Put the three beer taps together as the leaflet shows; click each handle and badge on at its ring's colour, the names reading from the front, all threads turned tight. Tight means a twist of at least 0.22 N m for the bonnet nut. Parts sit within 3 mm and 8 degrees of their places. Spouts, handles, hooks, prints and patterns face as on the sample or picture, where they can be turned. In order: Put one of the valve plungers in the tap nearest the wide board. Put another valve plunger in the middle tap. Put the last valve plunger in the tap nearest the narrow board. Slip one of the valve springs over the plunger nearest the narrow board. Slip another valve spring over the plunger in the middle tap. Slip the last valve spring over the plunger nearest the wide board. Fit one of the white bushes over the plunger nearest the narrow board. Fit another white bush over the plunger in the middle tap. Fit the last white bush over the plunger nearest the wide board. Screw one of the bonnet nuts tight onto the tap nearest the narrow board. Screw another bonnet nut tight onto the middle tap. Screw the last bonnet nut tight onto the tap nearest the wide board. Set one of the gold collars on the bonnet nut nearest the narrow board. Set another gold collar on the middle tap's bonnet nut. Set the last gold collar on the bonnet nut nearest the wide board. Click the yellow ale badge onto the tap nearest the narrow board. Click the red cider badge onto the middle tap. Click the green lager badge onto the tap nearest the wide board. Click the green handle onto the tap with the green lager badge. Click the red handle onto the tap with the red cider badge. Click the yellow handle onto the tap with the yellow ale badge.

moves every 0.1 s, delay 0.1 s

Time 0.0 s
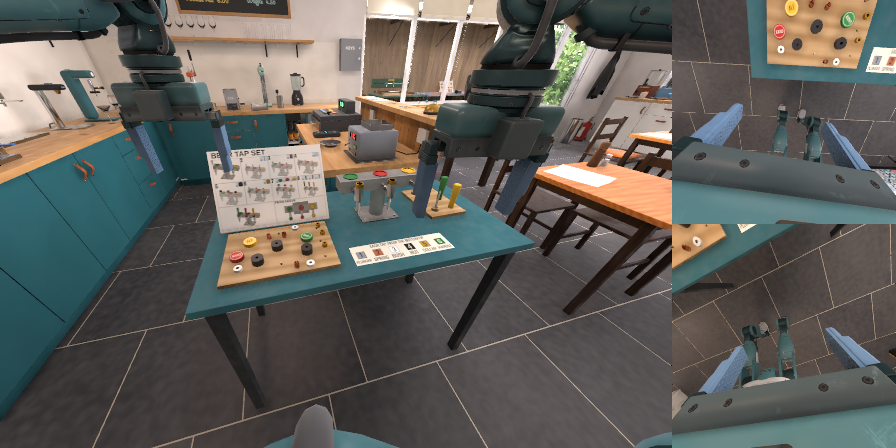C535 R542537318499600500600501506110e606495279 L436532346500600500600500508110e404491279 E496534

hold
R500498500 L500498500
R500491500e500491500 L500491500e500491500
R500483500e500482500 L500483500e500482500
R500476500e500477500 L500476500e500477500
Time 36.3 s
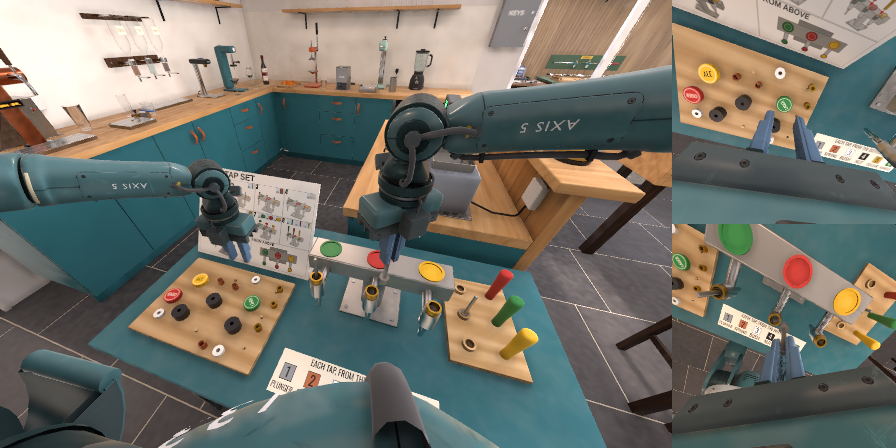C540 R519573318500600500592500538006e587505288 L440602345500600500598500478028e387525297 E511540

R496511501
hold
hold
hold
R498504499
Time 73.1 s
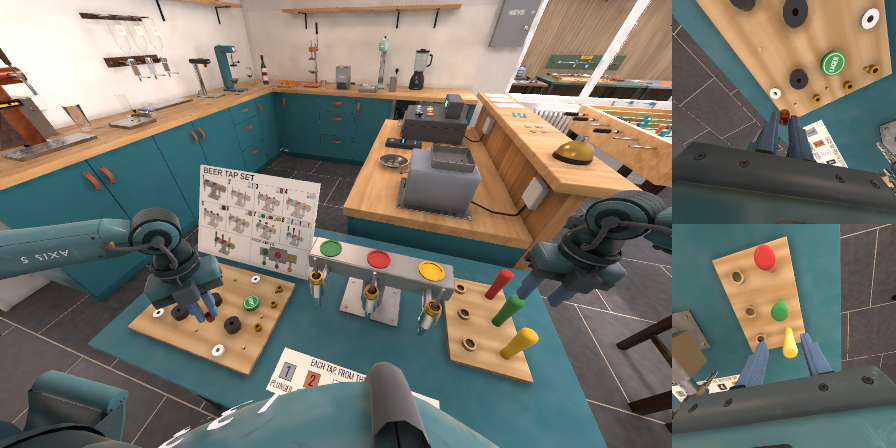C540 R603601315500600500595500470045e629525247 L436606313507599488588500547014e373536279 E511540

L544469511e524483541
L544469511
L545469512
L545469512
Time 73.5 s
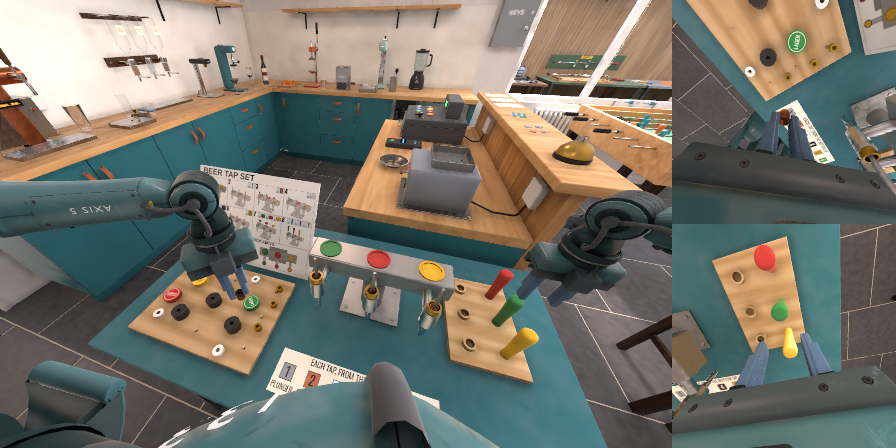C540 R603601315500600500595500470045e629525247 L455592318506599488588500547014e385529297 E511540

L544469512
L544469512500500500500e538479529
L545470512e540479526
L543474511e539483522
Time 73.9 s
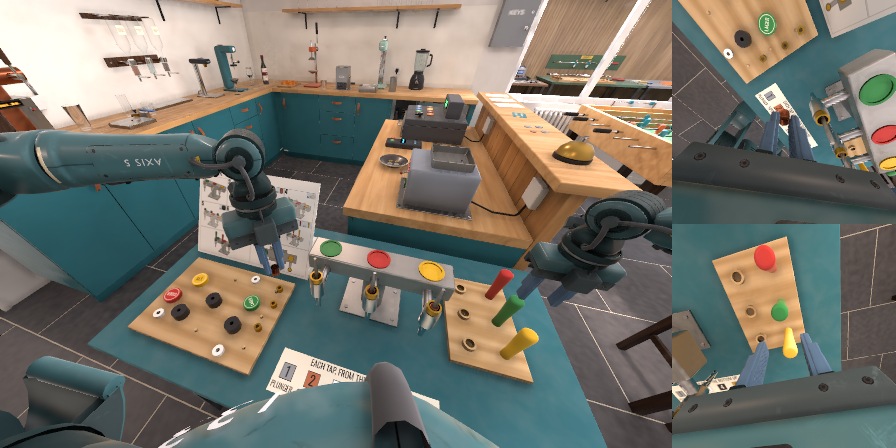C540 R603601315500600500595500470045e629525247 L474579323506599487588500547014e401520309 E511540

L537482510e535488517
L525495507
L514505504
L505506501
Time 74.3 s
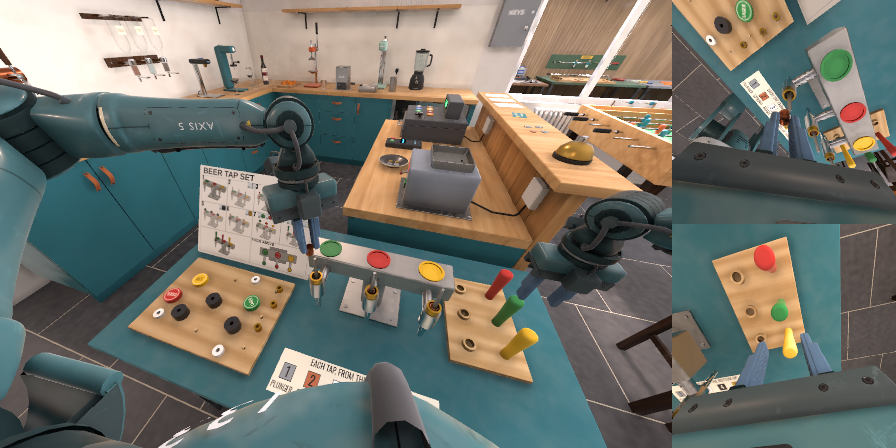C540 R603601315500600500595500470045e629525247 L488573326506599487588500547014e412517315 E511540

hold
hold
hold
L499503500
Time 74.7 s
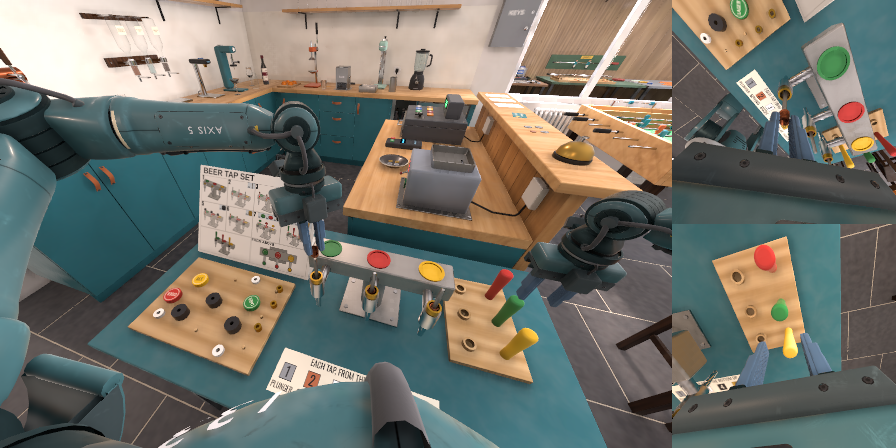C540 R603601315500600500595500470045e629525247 L489574326507599488588500547014e412518315 E511540

L499505500
L499506500
L500505501
L500506501
